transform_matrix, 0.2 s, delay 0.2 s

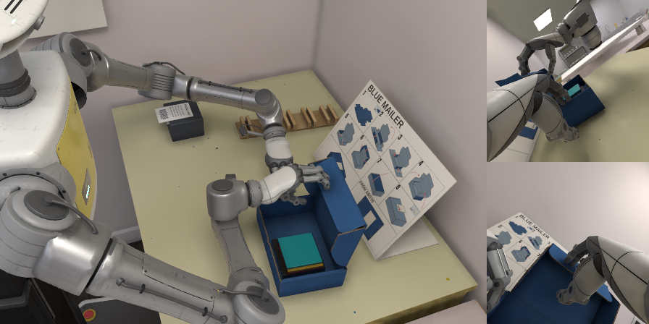R 628 38 189, 77 3 -64, 63 11 77, 61, tips 12 13 134, 25 89 136, 7 91 136, -11 89 131. L 577 155 66, 2 -50 -86, -3 86 -51, 60, tips 12 -13 134, 24 -88 135, 6 -89 135, -11 -89 131. Base. Camera 328 -710 1074, 12 70 -71, 99 -16 1
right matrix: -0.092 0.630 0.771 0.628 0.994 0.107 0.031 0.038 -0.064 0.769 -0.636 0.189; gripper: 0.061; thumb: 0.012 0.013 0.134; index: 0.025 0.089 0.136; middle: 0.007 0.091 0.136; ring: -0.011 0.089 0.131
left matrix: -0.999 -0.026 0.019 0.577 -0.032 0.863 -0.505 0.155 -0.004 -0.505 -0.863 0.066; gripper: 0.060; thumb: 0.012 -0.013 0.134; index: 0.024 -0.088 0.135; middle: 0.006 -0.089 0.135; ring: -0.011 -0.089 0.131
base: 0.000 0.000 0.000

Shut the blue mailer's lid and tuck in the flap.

right matrix: -0.092 0.638 0.765 0.630 0.994 0.108 0.029 0.038 -0.064 0.763 -0.644 0.186; gripper: 0.056; index: 0.026 0.086 0.136; middle: 0.006 0.085 0.136
left matrix: -0.999 -0.033 0.013 0.577 -0.035 0.872 -0.487 0.156 0.004 -0.488 -0.873 0.060; gripper: 0.045; middle: 0.006 -0.078 0.135; ring: -0.011 -0.090 0.131
